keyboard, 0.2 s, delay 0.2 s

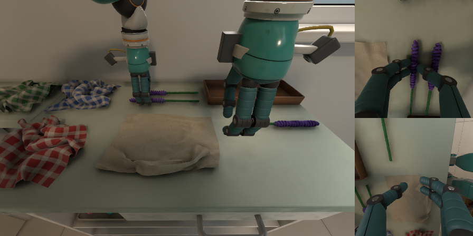R 97 160 176, 0 100 1, -1 1 -100, 25, tips 0 -22 145, 12 20 147, -12 21 147. L -96 230 350, 0 100 -1, 1 1 100, 12, tips 0 15 145, 12 -14 146, -12 -14 146. Base. Head 0 42. Camera 1049, 0 67 74, 100 0 0

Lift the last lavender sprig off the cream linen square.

R> x1 L> thumb 0 3 1 index 0 -3 1 middle 0 -2 0
